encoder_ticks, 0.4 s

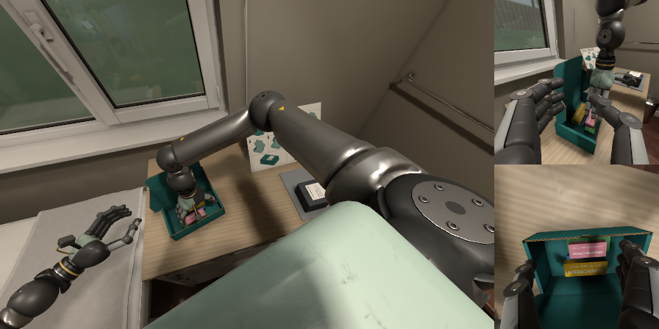R joints 82 11 -107 91 -71 -9 78, 469 -8 109, 1 0 -100, -3 100 0, 126, tips 0 -74 145, 23 72 147, 0 72 147, -23 72 147. L joints 37 76 -85 113 19 30 141, 472 179 255, 46 -88 -8, -89 -46 -7, 38, tips 0 29 145, 23 -28 147, 0 -27 146, -23 -27 147. Torso joints 840. Base. Head -30 52. Camera 120 -35 779, 53 -31 -79, -50 -87 0
2978,2169,826,3082,1240,1945,2937,126,0,-74,145,23,72,147,0,72,147,-23,72,147,2465,2917,1076,3328,2263,2392,3649,38,0,29,145,23,-28,147,0,-27,146,-23,-27,147,840,0,0,2048,1708,2640

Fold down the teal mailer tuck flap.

2973,2401,841,3212,1324,1944,2811,104,0,-61,145,23,59,147,0,58,147,-23,58,147,2465,2918,1076,3330,2262,2392,3648,64,0,43,145,23,-41,147,0,-41,146,-23,-41,147,840,0,0,2048,1708,2640
